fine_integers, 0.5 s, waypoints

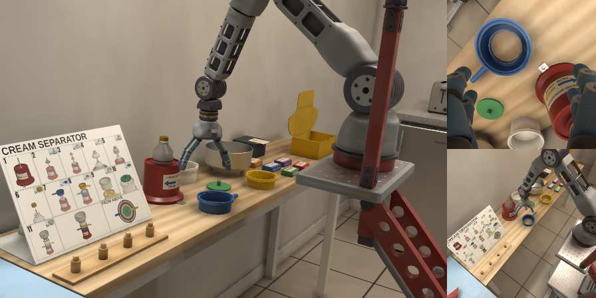R 672 -24 141, 0 0 -100, 67 74 1, 126, tips 18 -74 147, 18 74 146, -18 74 146, -18 -74 147. Base. Camera -212 1382 624, 49 -84 -25, -85 -52 8
67239,-2423,14126,11218,29306,65,12610,1801,-7396,14670,1842,7433,14638,-1842,7439,14629,-1842,-7398,14674,0,0,0

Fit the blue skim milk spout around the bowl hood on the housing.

63376,-3166,8403,2186,31272,31,12610,1794,-7387,14675,1842,7378,14608,-1842,7429,14636,-1842,-7378,14640,-1,-6,0
